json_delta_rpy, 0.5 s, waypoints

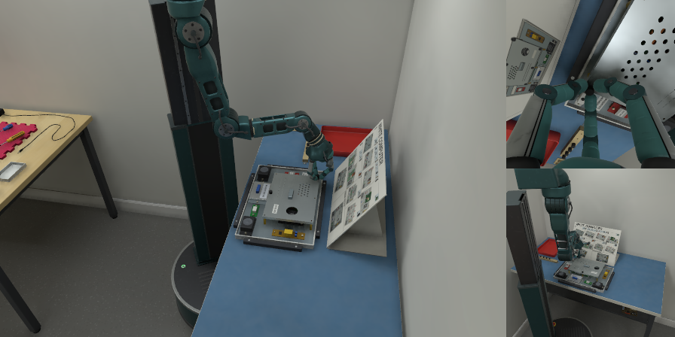R 187 377 70, 0 -1 -100, -54 -84 1, 12, tips 0 -14 153, 12 7 152, -14 8 152. Base. Camera 1258 -176 1043, -76 21 -62, 30 95 -5

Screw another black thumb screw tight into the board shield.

{"arm": {"position": {"x": -0.2, "y": 0.3, "z": -0.1}, "rotation": {"roll": 0.1, "pitch": -0.4, "yaw": -62.8}, "grip": 0.00, "thumb": {"thumb_x": 0.0, "thumb_y": 9.1, "thumb_z": -5.1}, "index": {"index_x": -9.2, "index_y": -5.2, "index_z": -5.9}, "middle": {"middle_x": 12.9, "middle_y": -8.1, "middle_z": -6.6}}}
